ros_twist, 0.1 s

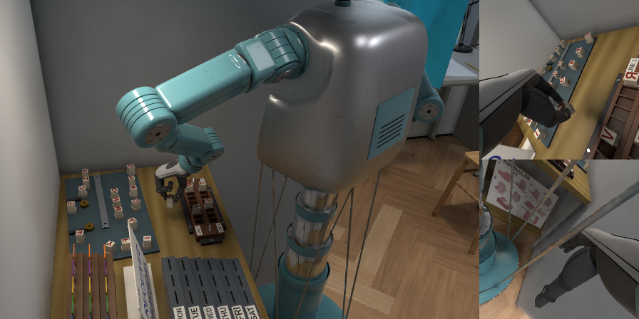R 161 -151 -5, -11 -10 -99, 76 63 -15, 96, tips 15 -12 123, 21 106 124, 4 106 125. L 249 355 88, 0 1 -100, -84 -54 0, 5, tips 15 -31 124, 16 -59 125, 7 -44 66. Base. Camera -578 987 869, 57 -63 -53, -71 -70 7

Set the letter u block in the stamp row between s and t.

right_twist: {linear: {x: 0.000, y: 0.000, z: 0.000}, angular: {x: 0.00, y: 0.00, z: 0.00}}
right_gripper: {position: 0.096}
right_thumb: {thumb_x: 0.000, thumb_y: 0.000, thumb_z: 0.000}
right_index: {index_x: 0.000, index_y: 0.000, index_z: 0.000}
right_middle: {middle_x: 0.000, middle_y: 0.000, middle_z: 0.000}
left_twist: {linear: {x: 0.000, y: -0.196, z: 0.000}, angular: {x: -0.02, y: 0.02, z: -1.61}}
left_gripper: {position: 0.000}
left_thumb: {thumb_x: 0.000, thumb_y: 0.000, thumb_z: 0.000}
left_index: {index_x: 0.000, index_y: 0.000, index_z: 0.000}
left_middle: {middle_x: 0.000, middle_y: 0.000, middle_z: -0.011}
cmd_vel: {linear: {x: 0.000, y: 0.000}, angular: {z: 0.00}}
